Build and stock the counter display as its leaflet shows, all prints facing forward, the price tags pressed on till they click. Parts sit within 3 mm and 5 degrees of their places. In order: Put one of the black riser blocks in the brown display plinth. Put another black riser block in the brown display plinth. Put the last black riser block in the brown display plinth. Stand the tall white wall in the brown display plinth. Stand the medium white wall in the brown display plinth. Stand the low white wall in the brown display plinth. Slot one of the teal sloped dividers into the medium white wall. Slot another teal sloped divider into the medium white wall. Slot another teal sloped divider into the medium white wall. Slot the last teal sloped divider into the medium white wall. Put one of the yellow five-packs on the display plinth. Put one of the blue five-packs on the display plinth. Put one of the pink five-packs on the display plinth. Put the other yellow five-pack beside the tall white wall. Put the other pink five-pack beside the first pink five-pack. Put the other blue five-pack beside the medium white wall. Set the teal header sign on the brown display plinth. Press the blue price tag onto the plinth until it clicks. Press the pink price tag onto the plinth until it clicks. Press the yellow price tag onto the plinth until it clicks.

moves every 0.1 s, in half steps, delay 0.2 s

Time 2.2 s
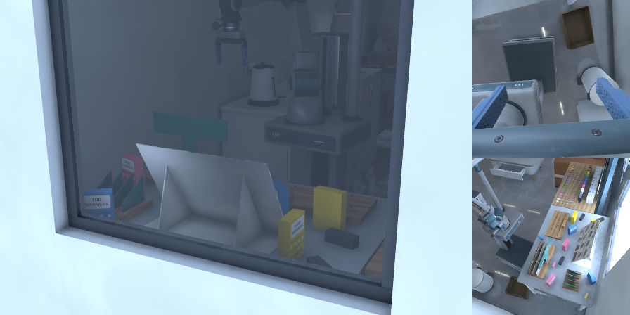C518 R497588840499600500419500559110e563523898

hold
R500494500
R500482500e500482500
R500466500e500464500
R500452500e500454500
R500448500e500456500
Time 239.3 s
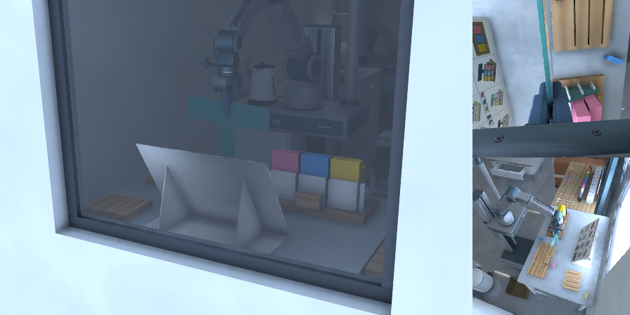C518 R496612722496600505548498588003e532516793

R607500433503498503500
R610500436503498503500
R611502440504500501500
R613502443504500501500
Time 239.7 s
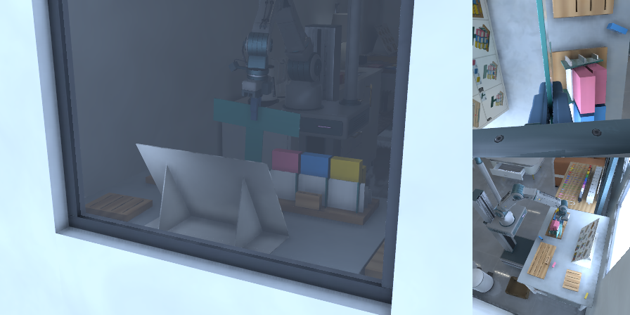C518 R518612707494600508547496588003e539520783

R614504447503498503500
R613506449
R609508452502498500500
R589516460502500500500e535538461
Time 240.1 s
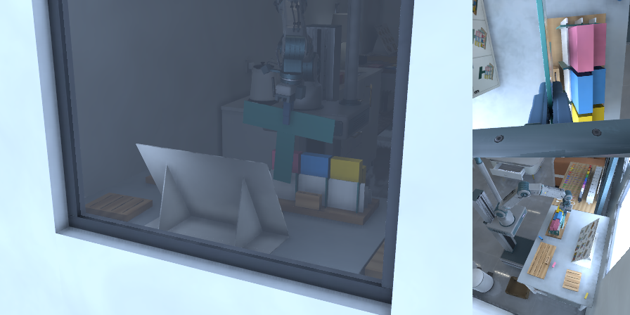C518 R543613695493599511547494588003e550525773

R564522471
R532514484500500500500
hold
R500500502
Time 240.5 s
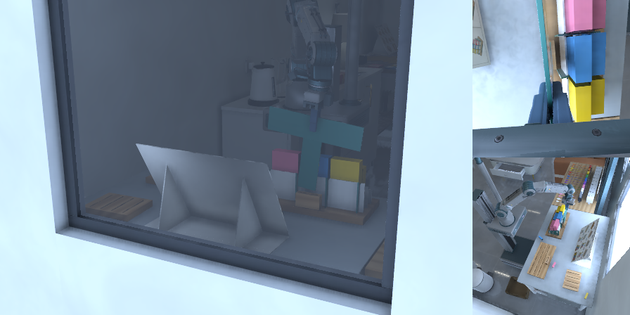C518 R560616688492599512547493588003e558533765

hold
hold
R500508502
R499516504
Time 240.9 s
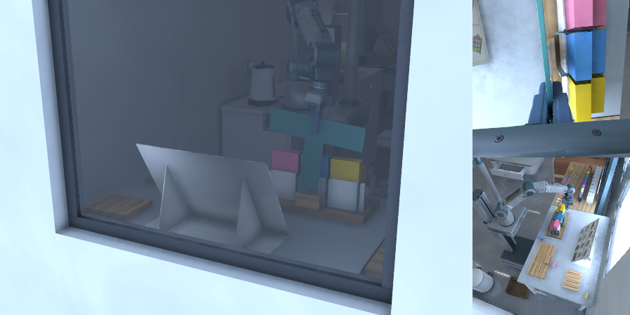C518 R560617688492599512547493588003e559533764

R499516504
R500510502
R498504498
R497504493
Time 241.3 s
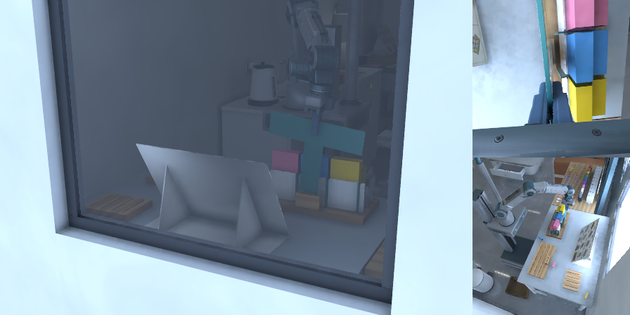C518 R560619688492599512547493588003e559534764

R494504489
R494504489
R500502498498500502500
R507502508495500503500
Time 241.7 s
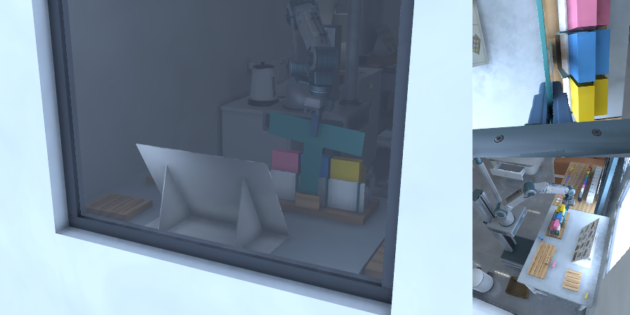C518 R560620687493599513547492588003e559535763

R514500513493500505500
R513500515491500504500
R504502517492500500500
R494506517491500496500
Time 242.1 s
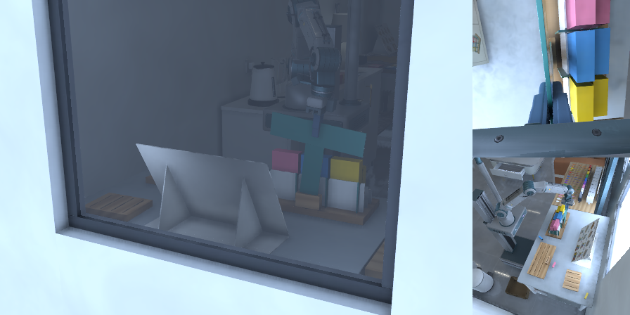C518 R561620688491599509547496588003e560533764

R486508517492500490500
R484512517492500490500
R485518513494500490500
R486524509498500491500
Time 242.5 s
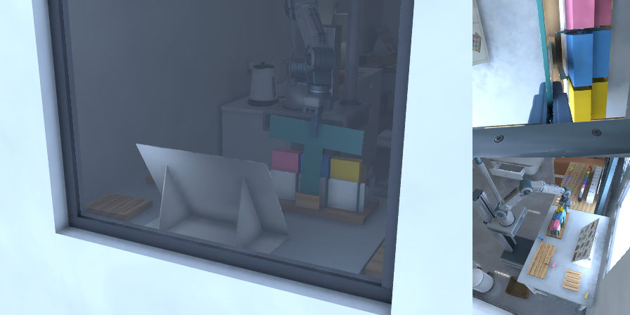C518 R560622692495600502547500588003e558528769

R490528506499500494500
R495530503
R500522502
R500516500
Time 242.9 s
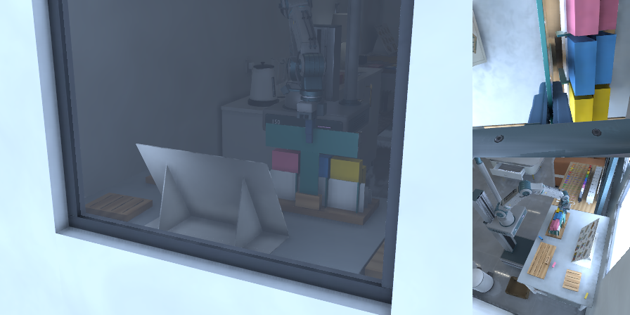C518 R557627693499600499547501588003e554527771

hold
R500502502
hold
R498502502
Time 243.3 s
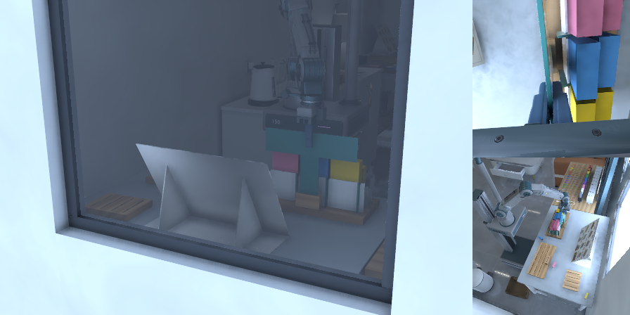C518 R557630693499600500547501588003e554528770

R498502502500500500511
hold
hold
hold
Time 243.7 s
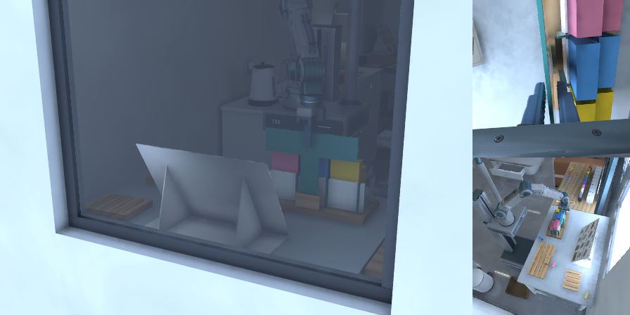C518 R557630693499600499547501588014e554528770

hold
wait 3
R502500500
hold
R502500500
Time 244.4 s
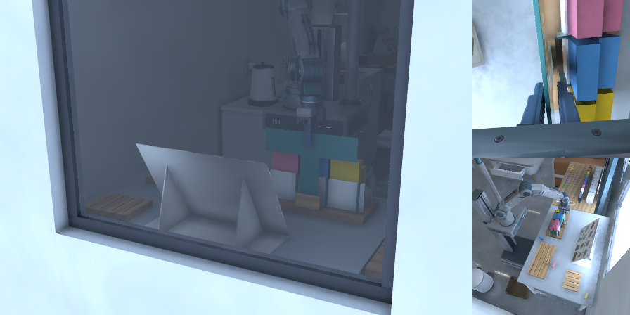C518 R557630693499600499547501588014e554528770

hold
hold
R500474500
R500448500
R500428500e497474524
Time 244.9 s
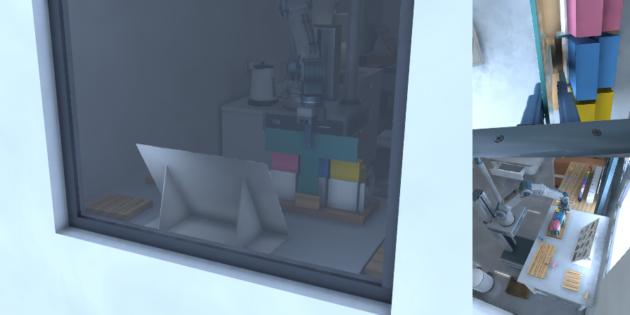C518 R557630693499600499547501588014e554528770

R500426508
R495444544
R492476584
R487516608502504502500
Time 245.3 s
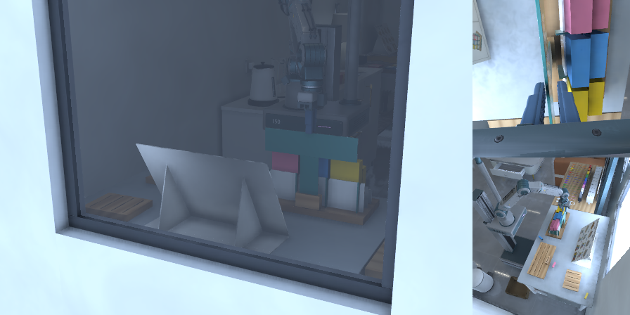C518 R557617694499600499547501588014e554523774

R486550614503510505540
R480568610507516508540
R472570609508522510540
R465570607510524512519
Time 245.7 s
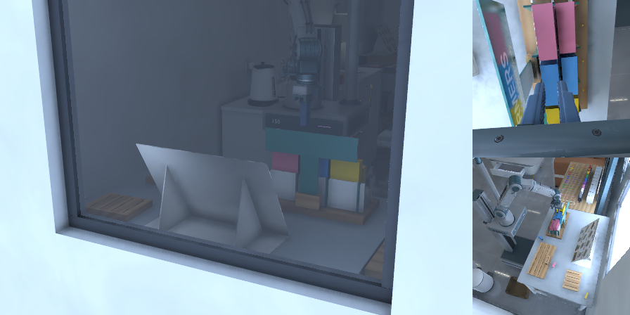C518 R555619714498600500549501587023e555512787

R457572605512526513500e500500500
R450570600512528513500e494508490
R442570598512528513500
R441576592512526511500
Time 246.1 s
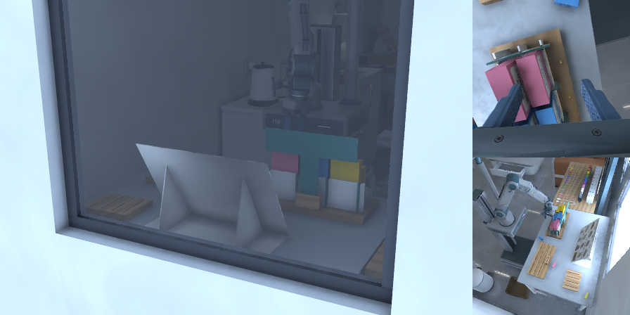C518 R548635737490599507564501577072e556510790

R443584584510522508500
R452596569509516506500
R464602554505510505500
R477592532
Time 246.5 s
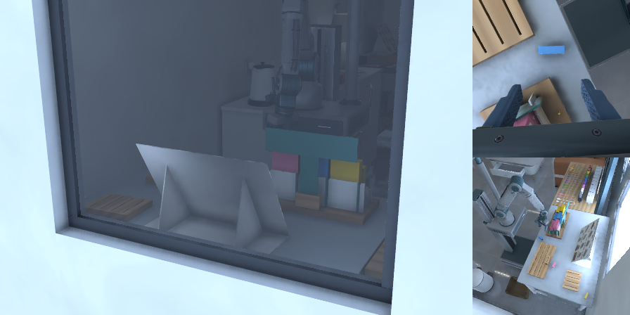C518 R536651757485597518577500564072e554515783

R488574518
R494542507
R500514502
hold
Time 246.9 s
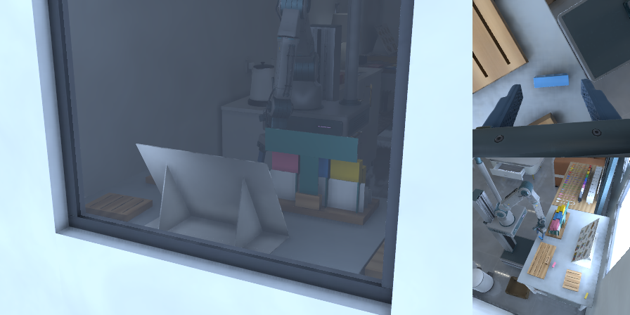C518 R530671765484597521580500560072e552529769

hold
R498528500
R498554500
R500556500
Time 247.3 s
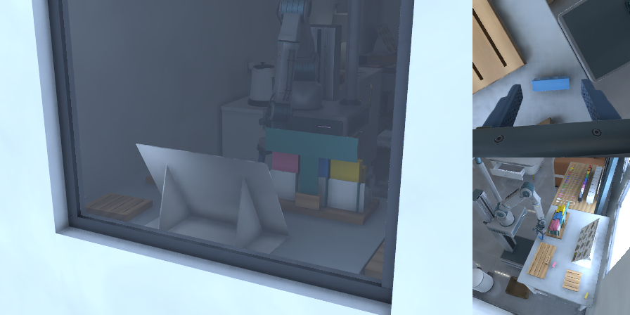C518 R530673765484597520580501560072e553530768

R500540500e512538472
R500520500e512522484
Re505506495
R500500500
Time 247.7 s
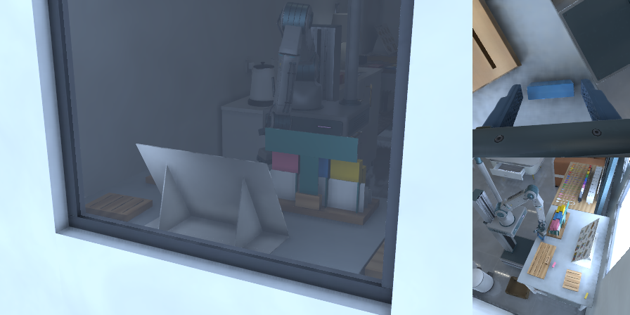C518 R530683765484597521580500560072e554540761

R500500502500502500460
R500500502500502500460
R500500502500500500460
R500500500500500500490
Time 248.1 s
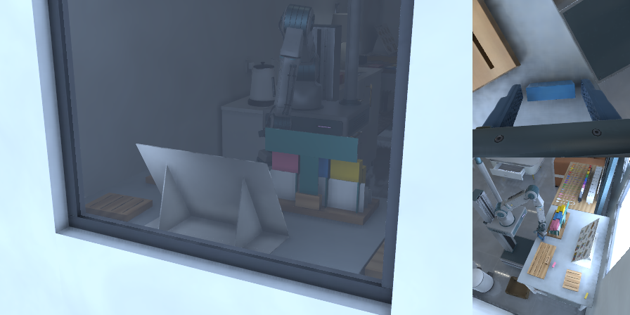C518 R530684765484597520580500560064e555541760

R500500500500500500490
R500500500500500500490
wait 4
R516482503500492500500
R534466503500482500500
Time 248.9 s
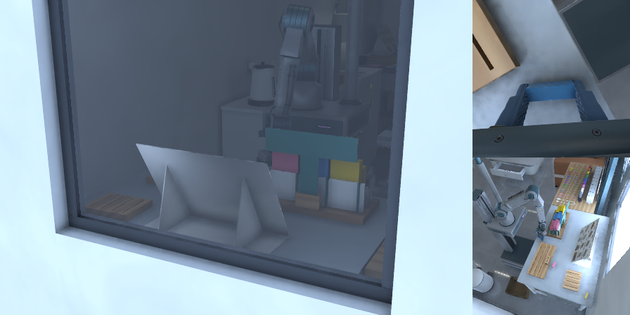C518 R530684765484597520580501560053e555541760

R555460493500458500500
R570466480500434500500
R573472467500422500500
R568478460500418500500
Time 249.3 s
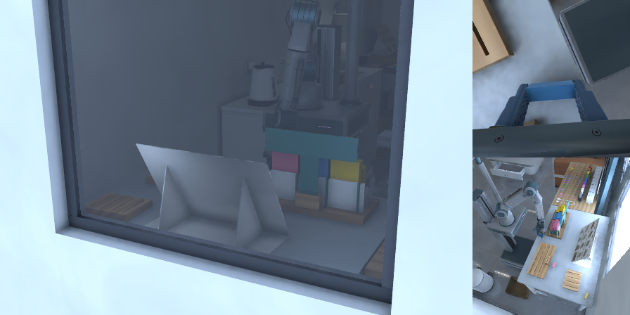C518 R536678765481597518570500572053e563535762

R559482455500418500500
R555484455500418502500
R555486453500418502500
R556488449500418500500
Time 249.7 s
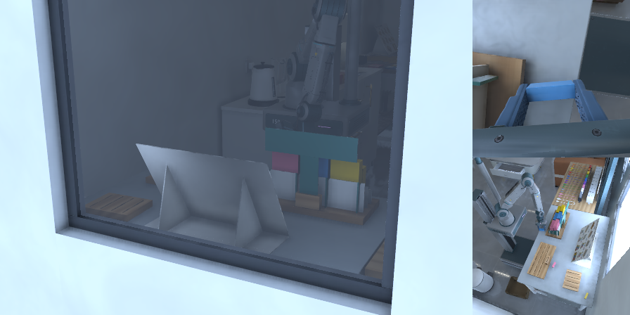C518 R551673756474597504518500598053e584531767

R557490445500418500500
R557494443500418500500
R559498435500420500500
R555502428500422500500e520512500
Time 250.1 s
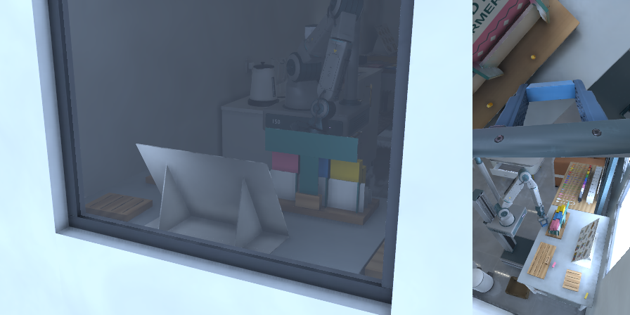C518 R563670746476596489458500591053e598530771

R542510429500436500500e505518487
R528516438500456500500e489520477
R513512460498478498500
hold
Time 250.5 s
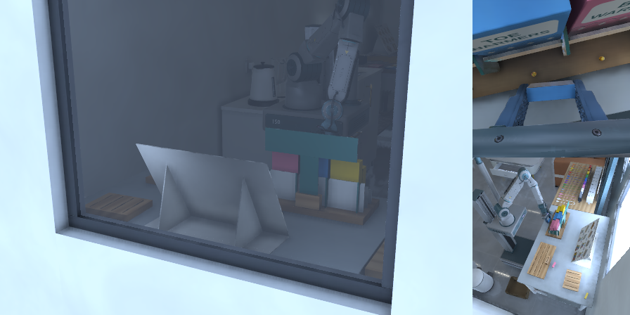C518 R575671731485596478416499555053e602533771

hold
hold
hold
hold
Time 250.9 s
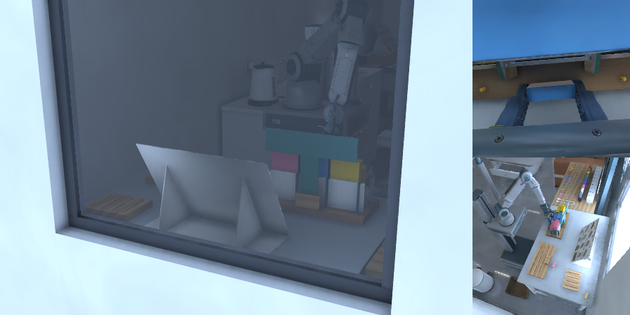C518 R576673726488596476411500546053e600535769

hold
R498500502
hold
hold
R500500500
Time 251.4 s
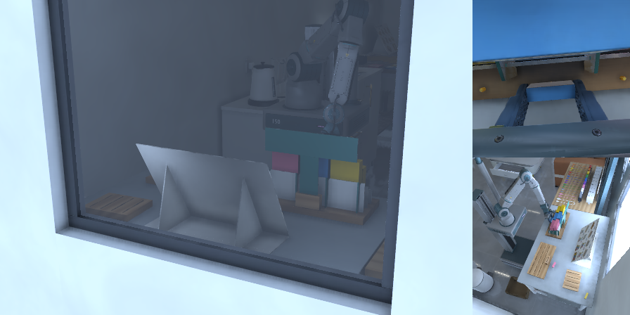C518 R576673726488596476411500546053e601535769

hold
R500504498
R499512496500500502500
R499518496
R500518498
R500512500
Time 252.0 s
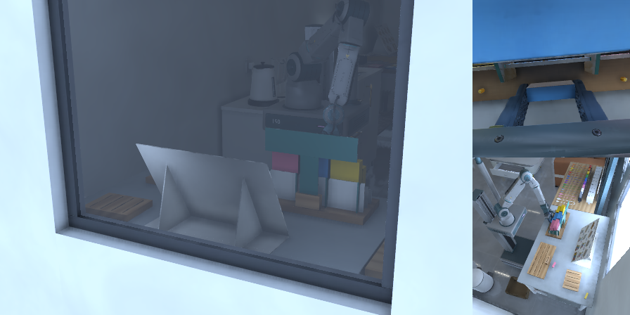C518 R576674726487596476411500547053e602536769

hold
hold
R498500500
hold
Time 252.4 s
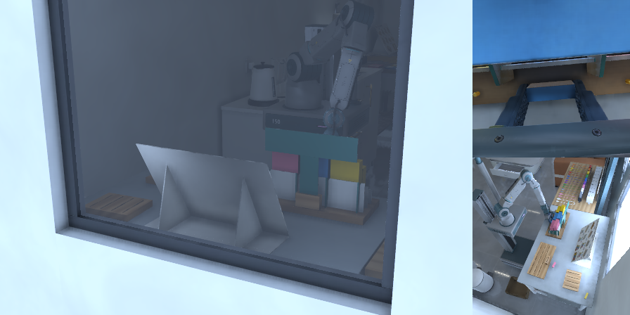C518 R576677726487596476411500546053e605539768

R498504500
R498510500
R498516500
R498518500
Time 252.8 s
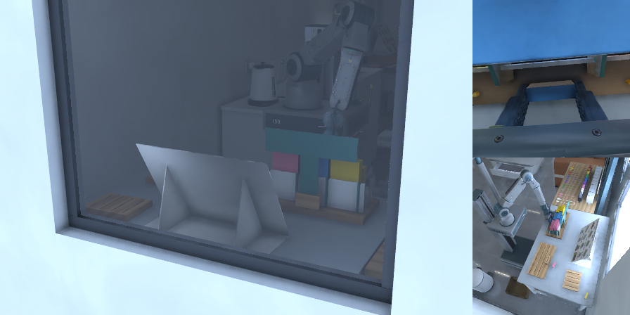C518 R576677726487596476411500546053e605540768

R498522500
hold
hold
R498508500
R498498500
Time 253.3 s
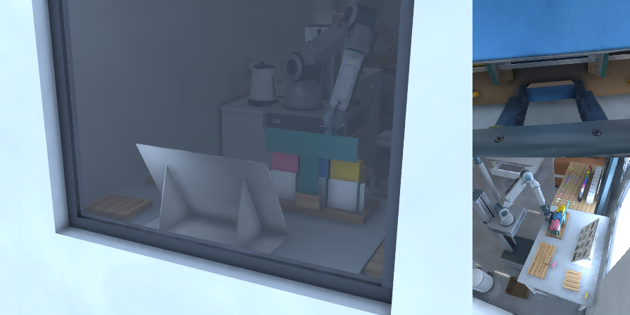C518 R576678726487596475411500546053e607541767

R498496500
R498496500498500502500
hold
hold
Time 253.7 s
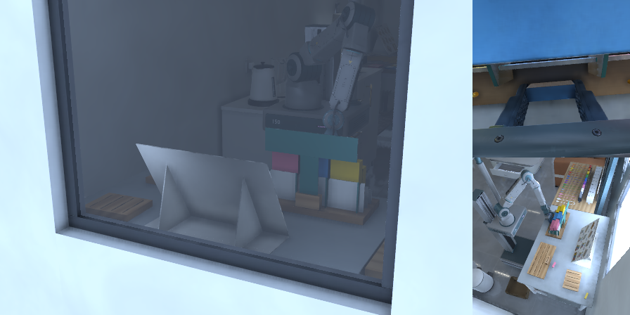C518 R576678726487596476411500546053e605540767

R498496500500500502512
hold
hold
hold
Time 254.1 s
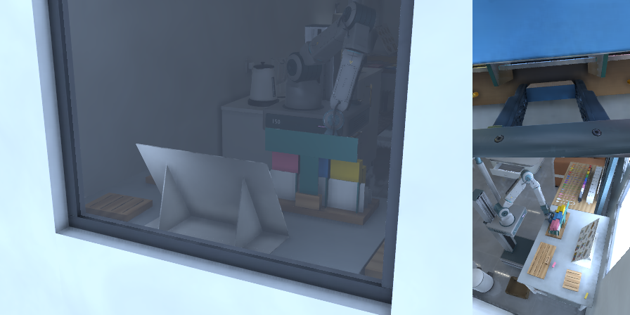C518 R576677726487596476412500547065e606540767

R502500500
hold
hold
R500476500
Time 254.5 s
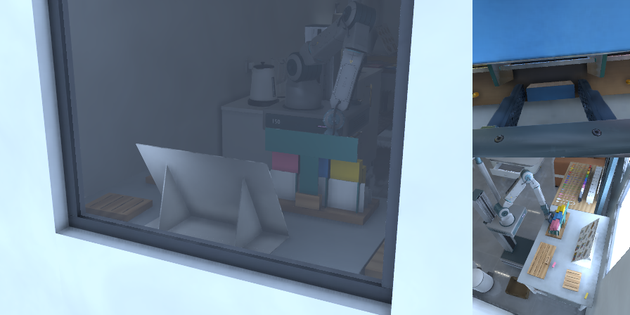C518 R576677726486596476411499546065e606540768

R500450502500500498500
R498428502
R494420501502500498500
R486408499504500499500e344424542
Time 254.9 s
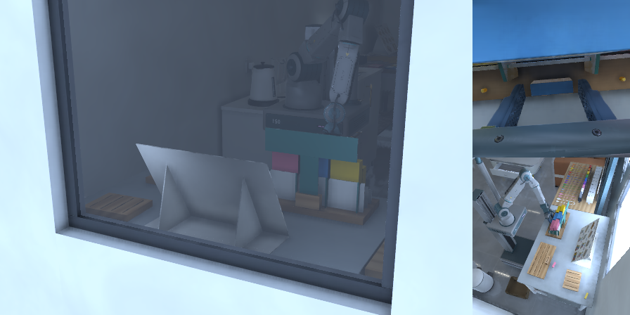C518 R576670726487596476411500547065e600534769

R465394503507502497500e361428564
R446392511510502494507e373438575
R422404512510502492500e381452575
R399426513510504492500e395470567
